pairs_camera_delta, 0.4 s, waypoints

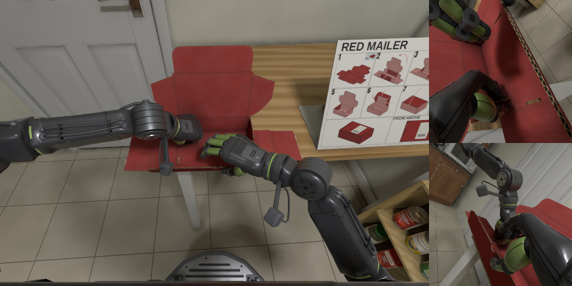R 4 51 524, -50 24 84, -70 -68 -22, 53, tips 12 15 124, 21 83 126, 4 83 125, -13 83 122, -28 85 109. L -91 -8 641, -30 20 93, -93 16 -33, 0, tips 14 -36 124, 22 -49 122, 5 -51 123, -10 -43 56, -22 -42 51. Base. Head 0 54. Camera 1332, 0 -59 -81

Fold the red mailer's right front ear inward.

R: position x=-1 y=+4 z=+0 rotation rx=+0.0 ry=-0.1 rz=-0.2 grip=+4 thumb thumb_x=+3 thumb_y=-4 thumb_z=+0 index index_x=+0 index_y=+0 index_z=+0 middle middle_x=+0 middle_y=+0 middle_z=+0 ring ring_x=+0 ring_y=+0 ring_z=+0 little little_x=+0 little_y=+0 little_z=+0 | L: position x=-5 y=+9 z=+10 rotation rx=-0.9 ry=-0.7 rz=+0.3 thumb thumb_x=+3 thumb_y=-16 thumb_z=-5 index index_x=+0 index_y=+0 index_z=+0 middle middle_x=+0 middle_y=+0 middle_z=+0 ring ring_x=+0 ring_y=+0 ring_z=+0 little little_x=+0 little_y=+0 little_z=+0 | base forward=+0 left=+0 turn_left=+0.0
